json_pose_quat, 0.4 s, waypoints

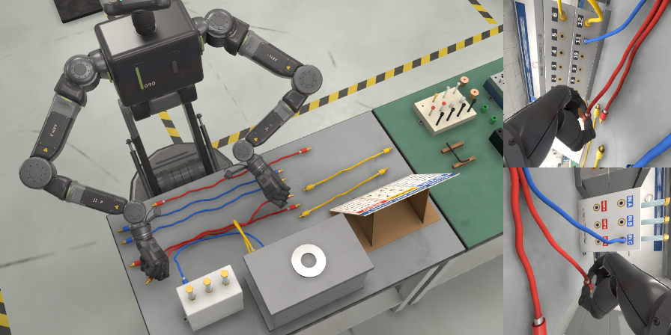R 580 -256 50, 45 -50 -74, 81 57 11, 4, tips 18 33 106, 18 60 107, 7 45 63, -10 42 56, -22 42 51. L 501 246 57, 28 61 -74, -96 21 -19, 4, tips 18 -33 106, 18 -59 108, 6 -44 63, -10 -41 57, -22 -42 52. Base. Camera 1213 -183 1745, -45 19 -87, 41 91 -1
{"right": {"position": [0.580, -0.256, 0.050], "rotation": [0.339, 0.448, 0.819, -0.120], "gripper": 0.004, "thumb": [0.018, 0.033, 0.106], "index": [0.018, 0.060, 0.107], "middle": [0.007, 0.045, 0.063], "ring": [-0.010, 0.042, 0.056], "little": [-0.022, 0.042, 0.051]}, "left": {"position": [0.501, 0.246, 0.057], "rotation": [0.327, -0.612, 0.704, 0.152], "gripper": 0.004, "thumb": [0.018, -0.033, 0.106], "index": [0.018, -0.059, 0.108], "middle": [0.006, -0.044, 0.063], "ring": [-0.010, -0.041, 0.057], "little": [-0.022, -0.042, 0.052]}, "base": [0.000, 0.000, 0.000]}

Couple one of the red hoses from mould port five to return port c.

{"right": {"position": [0.593, -0.242, 0.082], "rotation": [0.355, 0.377, 0.855, -0.026], "gripper": 0.000, "thumb": [0.018, 0.038, 0.104], "index": [0.020, 0.053, 0.104], "ring": [-0.010, 0.041, 0.057], "little": [-0.021, 0.041, 0.052]}, "left": {"position": [0.529, 0.216, 0.086], "rotation": [0.351, -0.519, 0.777, 0.053], "gripper": 0.000, "thumb": [0.018, -0.038, 0.104], "index": [0.019, -0.052, 0.104], "middle": [0.006, -0.045, 0.063], "ring": [-0.010, -0.043, 0.056], "little": [-0.021, -0.042, 0.052]}, "base": [0.001, 0.000, 0.000]}
